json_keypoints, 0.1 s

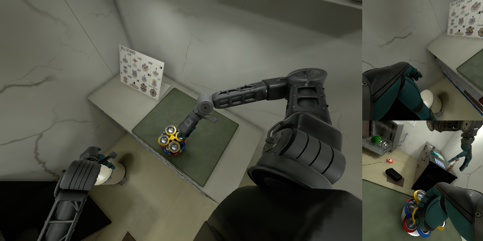R 331 -254 1025, 0 0 -100, 23 97 0, 24, tips 15 26 124, 24 64 126, 6 65 125, -10 43 56. L 526 102 1107, 0 0 -100, -100 0 0, 96, tips 15 12 123, 21 -106 124, 4 -106 125, -13 -107 122. Base. Camera 201 -48 1673, 29 -35 -89, -76 -65 0
{"right": {"points": [331.7, -254.4, 1144.9, 326.3, -275.5, 1024.9, 336.5, -232.6, 1025.0], "thumb": [15.2, 25.8, 124.3], "index": [24.0, 64.4, 125.5], "middle": [6.3, 65.4, 125.2], "ring": [-10.0, 42.9, 56.0]}, "left": {"points": [526.4, 102.1, 1226.7, 468.4, 102.2, 1106.7, 584.4, 102.2, 1106.7], "thumb": [15.0, 12.0, 123.1], "index": [21.1, -105.6, 124.2], "middle": [4.0, -106.2, 125.3], "ring": [-12.6, -106.9, 121.5]}, "base": [0.0, 0.0, 0.000]}

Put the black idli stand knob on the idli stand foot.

{"right": {"points": [367.9, -219.8, 1151.9, 365.2, -233.9, 1031.9, 370.2, -205.0, 1032.0], "thumb": [17.1, 43.6, 119.4], "index": [22.3, 54.3, 122.8], "middle": [6.3, 57.4, 122.3], "ring": [-10.0, 43.0, 56.0]}, "left": {"points": [526.6, 102.3, 1226.8, 468.6, 102.2, 1106.8, 584.6, 102.3, 1106.8]}, "base": [-0.2, 0.0, 0.000]}
